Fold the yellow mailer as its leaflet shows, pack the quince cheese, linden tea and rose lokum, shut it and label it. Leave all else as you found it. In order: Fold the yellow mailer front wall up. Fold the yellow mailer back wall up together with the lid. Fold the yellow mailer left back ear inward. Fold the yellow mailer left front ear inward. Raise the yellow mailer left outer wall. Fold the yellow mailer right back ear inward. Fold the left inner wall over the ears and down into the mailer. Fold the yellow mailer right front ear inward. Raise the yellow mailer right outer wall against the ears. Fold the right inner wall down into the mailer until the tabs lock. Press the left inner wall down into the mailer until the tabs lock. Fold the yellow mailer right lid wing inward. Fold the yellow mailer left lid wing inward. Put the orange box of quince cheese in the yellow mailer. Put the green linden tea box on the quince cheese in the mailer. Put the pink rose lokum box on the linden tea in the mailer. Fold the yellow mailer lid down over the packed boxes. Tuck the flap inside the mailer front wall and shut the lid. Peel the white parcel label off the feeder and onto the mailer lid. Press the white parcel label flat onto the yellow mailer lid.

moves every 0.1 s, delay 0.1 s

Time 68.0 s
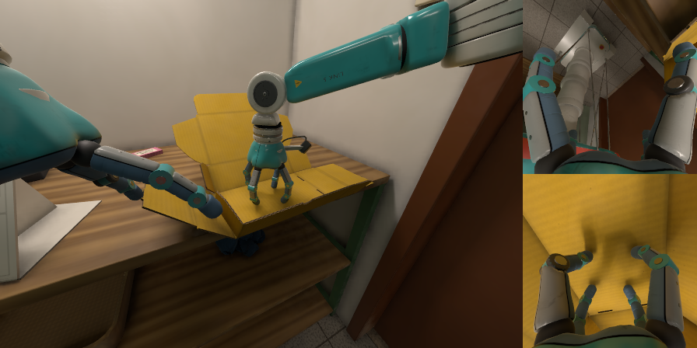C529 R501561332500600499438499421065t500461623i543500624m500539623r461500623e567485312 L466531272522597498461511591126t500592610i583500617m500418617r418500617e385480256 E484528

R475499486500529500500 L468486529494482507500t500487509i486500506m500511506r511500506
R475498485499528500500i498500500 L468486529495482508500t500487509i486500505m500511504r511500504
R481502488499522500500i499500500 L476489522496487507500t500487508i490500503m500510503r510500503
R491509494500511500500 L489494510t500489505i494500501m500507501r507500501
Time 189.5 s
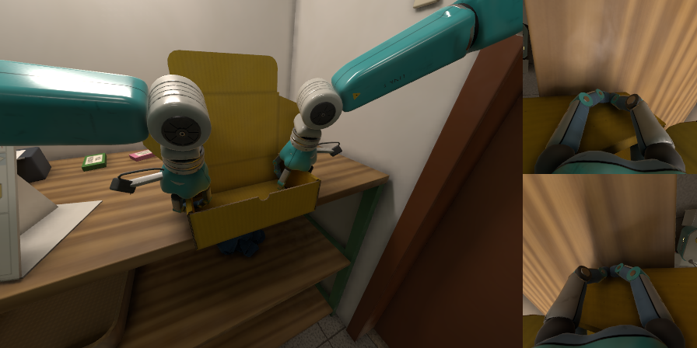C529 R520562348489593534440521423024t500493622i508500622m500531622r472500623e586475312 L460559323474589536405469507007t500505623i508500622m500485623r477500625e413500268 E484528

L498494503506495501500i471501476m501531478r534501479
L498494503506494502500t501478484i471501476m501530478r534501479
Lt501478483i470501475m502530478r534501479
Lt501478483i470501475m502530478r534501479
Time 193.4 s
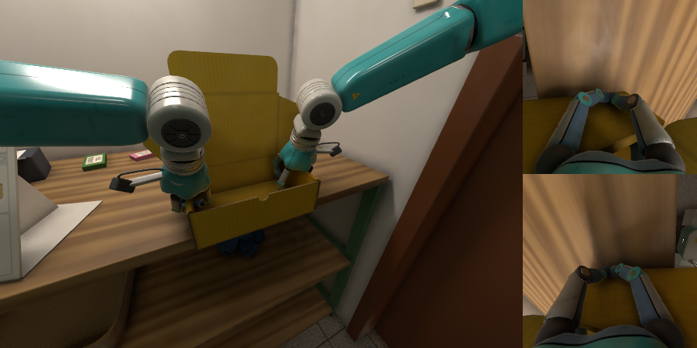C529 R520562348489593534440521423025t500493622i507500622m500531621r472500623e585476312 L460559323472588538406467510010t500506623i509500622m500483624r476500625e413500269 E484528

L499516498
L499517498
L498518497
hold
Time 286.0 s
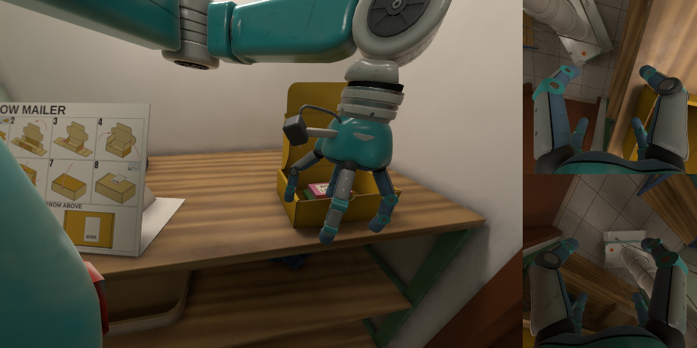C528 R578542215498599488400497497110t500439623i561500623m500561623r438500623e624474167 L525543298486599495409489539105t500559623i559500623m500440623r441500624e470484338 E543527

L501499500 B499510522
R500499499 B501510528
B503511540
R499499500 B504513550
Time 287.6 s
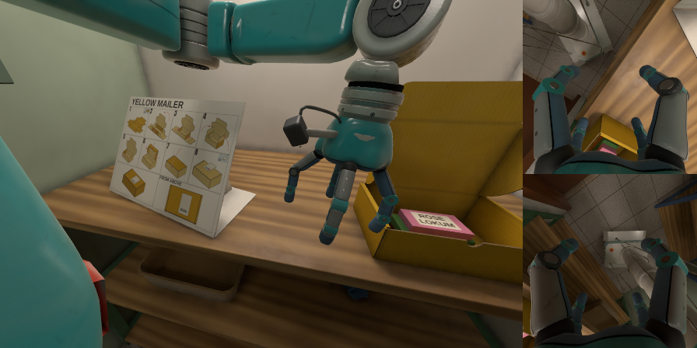C528 R578542215498599488400497497110t500439623i561500623m500561623r438500623e623474165 L525543298485599494409489539105t500559623i559500623m500440623r441500624e471484338 E543527

hold
hold
hold
B500500500 E492500
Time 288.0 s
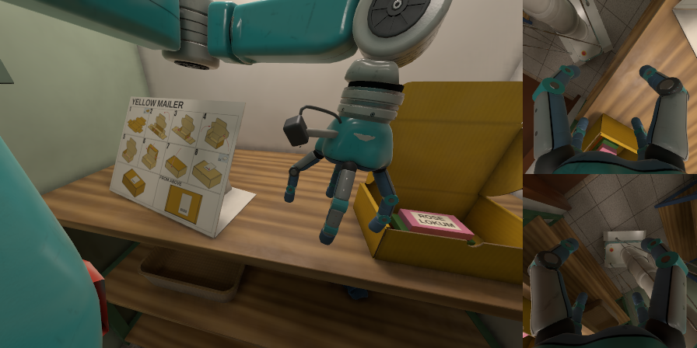C528 R578542215498599488400497497110t500439623i561500623m500562623r438500623e623474165 L525543298485599495409489539105t500559623i559500623m500440623r441500624e471484338 E543527

E469501
E436503
L498498499 E404505
R499498500 E383506
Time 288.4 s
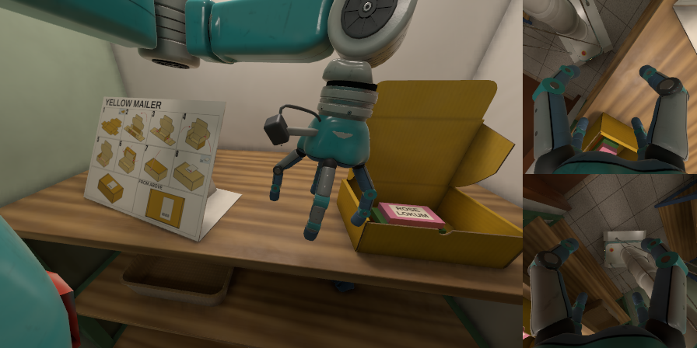C529 R579542224499599487401497486110t500439623i561500623m500562623r438500623e628474179 L516543300486599493405489529105t500559623i559500623m500440623r441500624e458484334 E537528

E378506
E390505
L499499499 E418504
R500499497
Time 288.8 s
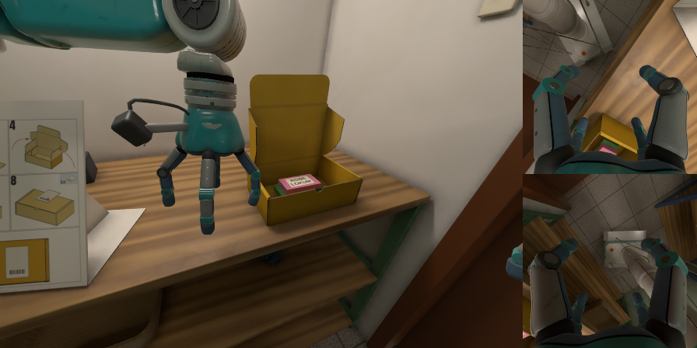C530 R569541262505599488420497440110t500439623i561500623m500561623r438500623e634473247 L477542298491599487403489479105t500559623i559500623m500440623r441500624e410483300 E508529

L501499499
hold
R500499499
hold
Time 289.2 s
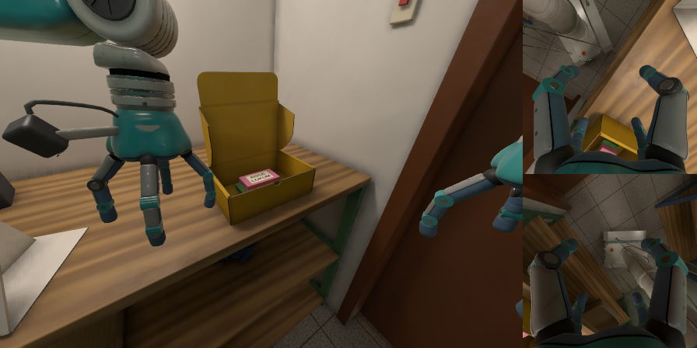C531 R562541273507599490431497428110t500439623i561500623m500561623r438500623e629473269 L466542294494599486408489464105t500559623i559500623m500440623r441500624e399483285 E498529

hold
hold
Le501494501
Le503480503
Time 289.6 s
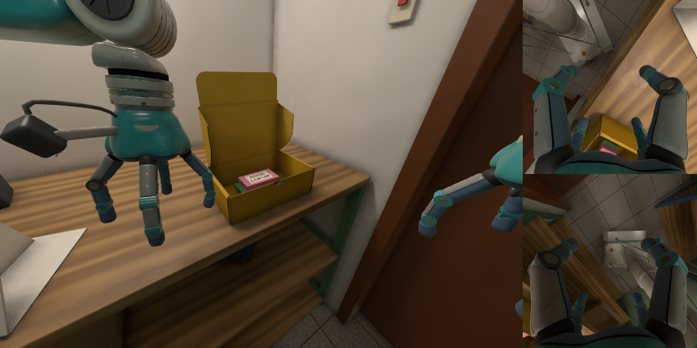C531 R562541273507599490431497428110t500439623i561500623m500562623r438500623e629473269 L466542294494599486408489464105t500559623i559500623m500440623r441500624e399482285 E498529

Le505467504
Re500500501 Le506464503
Le508465502
Le510465501
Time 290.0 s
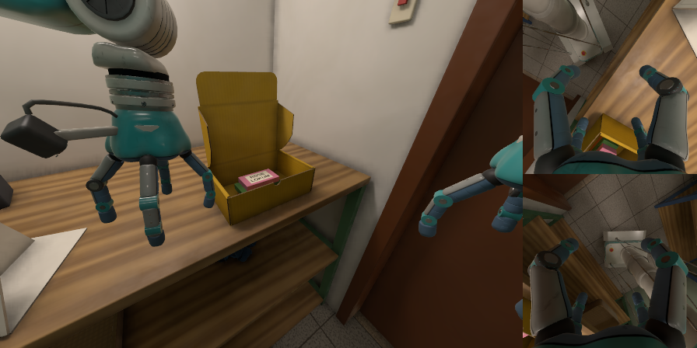C531 R562541273507599490431497428110t500439623i561500623m500562623r438500623e629473269 L466542294493599486408489464105t500559623i559500623m500440623r441500624e401471286 E498529

Le512466500
Le517468500
Le519469499
Le520471498
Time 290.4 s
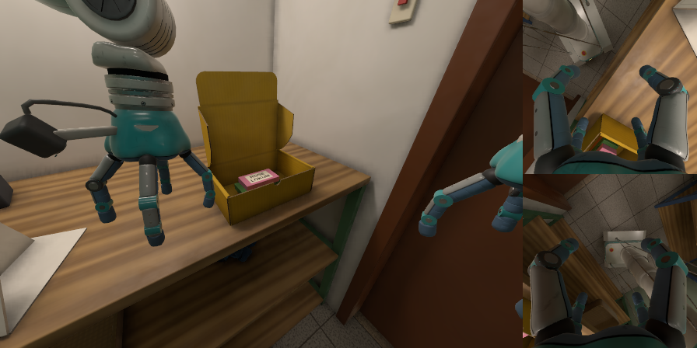C531 R562541273507599490431497428110t500439623i561500623m500562623r438500623e629473269 L466542294494599486407489464105t500559623i559500623m500440623r441500624e409453286 E498529

Le513480498
hold
L499499499
hold
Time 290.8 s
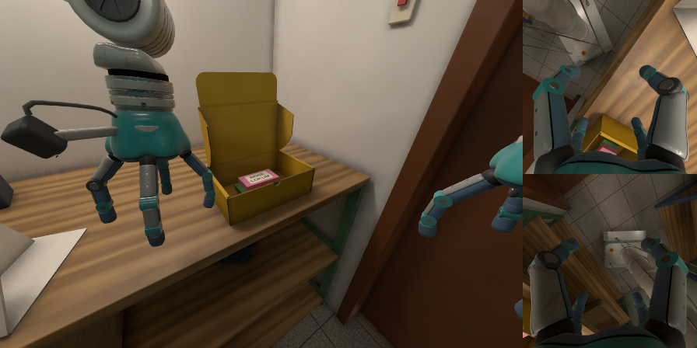C531 R562541273507599490431497428110t500439623i561500623m500561623r438500623e628473269 L466542294494599486407489464105t500559623i559500623m500440623r441500624e412448285 E498529

hold
R487491514502497502500t500496501i504500500m500504500r497500500 L480506498503512497500t500504500i504500500m500496500r496500500
R474483529505494504500t500490500i512500499m500512499r488500499 L461513498507525494500t500513500i513500500m500488500r487500500
R467479535506493504500t500481495i520500494m500520494r480500494 L456517508508531493500t500520495i521500495m500480495r480500495e461506486
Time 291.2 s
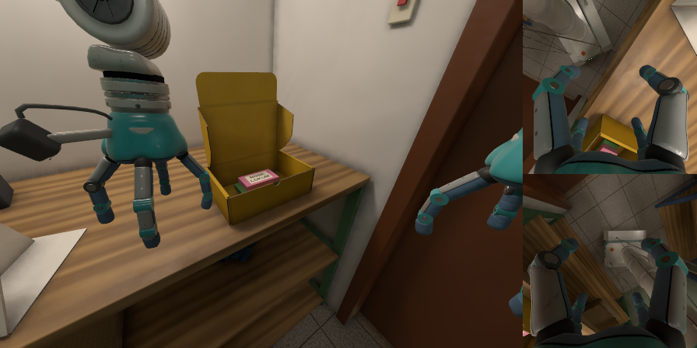C531 R560540275506599491432497426111t500438623i562500623m500562623r438500623e626473271 L462543294494599488405491470107t500560623i560500623m500440623r440500624e408448285 E498529

R468480535505493504500t500476489i525500488m500525488r475500488 L462518521507532495500t500519493i521500492m500479492r479500492e470510489
R471481534505493504500t500480488i520500488m500520488r480500488 L469518532507532497500t500514493e478514493
R471481534506494503500i513500492m500513492r487500492 L473518538507532498500r492500495
R469481534506494503500t500495496r494500496 L476517542506532498500t500504498
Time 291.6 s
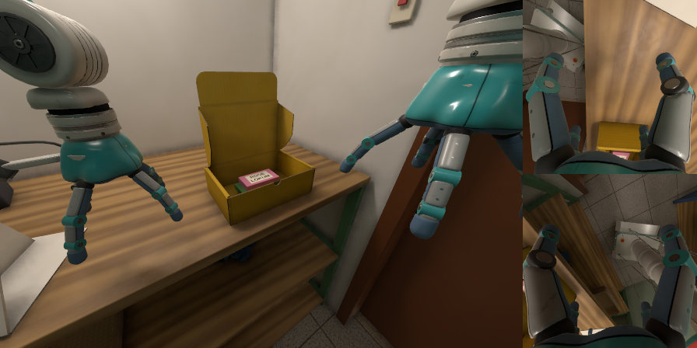C531 R546532291500600499441500419126t500414615i586500615m500586615r414500615e617471280 L446552302500600500402500517126t500581618i581500618m500419618r419500618e394452280 E498529

R469481534506493504500 L479515545506532499500t500501499
R470481534506493504500 L484513547507532499500
R470481534507493503500 L488512548507533499500e504521506
R469480534507493503500 L491511548507533500500
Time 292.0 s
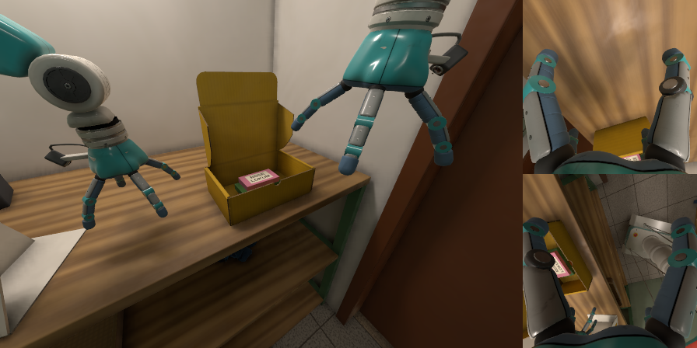C531 R532524307495600507449504414126t500409610i592500611m500592611r408500611e606469287 L436559322504600508421498561126t500585616i584500616m500416616r416500616e391462280 E498529

R469480534507493503500 L495509548508534500500
R470481534507494503500 L499506547508533499500
R470481534507494503500 L501504543508531500500
R470481534507493503500 L501502526505519500500
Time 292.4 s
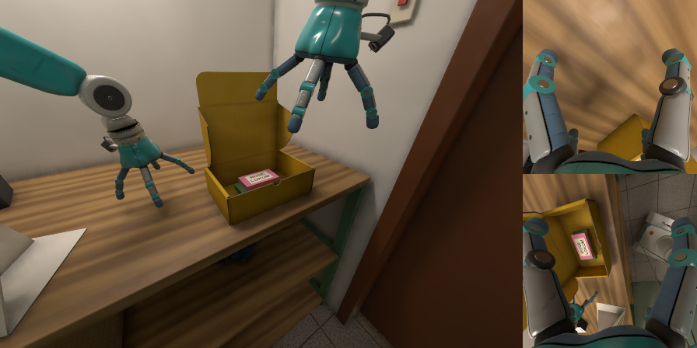C531 R519516323490598516458511410126t500409611i592500611m500592611r408500611e593466292 L434564344511598514459491591126t500585616i584500616m500415616r415500616e395474283 E498529

R470481534507493502500 L500499508502507500500
R469481533507494502500
R469481533507494502500
R470482534507494502500
